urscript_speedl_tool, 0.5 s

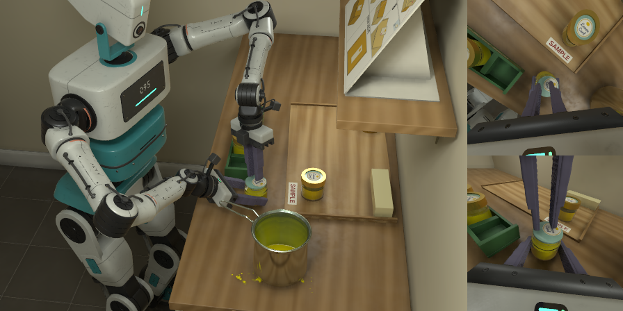R 54 1269 1447, 77 50 39, 45 1 -89, 67. L 50 1199 1455, 7 99 -8, 66 -11 -74, 21. Base. Camera 1290, -1 61 79, 100 1 0

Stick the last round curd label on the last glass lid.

speedl(in_tool([0.000, 0.000, 0.000, 0.00, 0.00, 0.00]), a=5) # right
rq_move(147) # right
speedl(in_tool([0.023, -0.001, 0.003, 0.07, 0.00, 0.00]), a=5) # left
rq_move(213) # left
set_base([0.000, 0.000, 0.000])
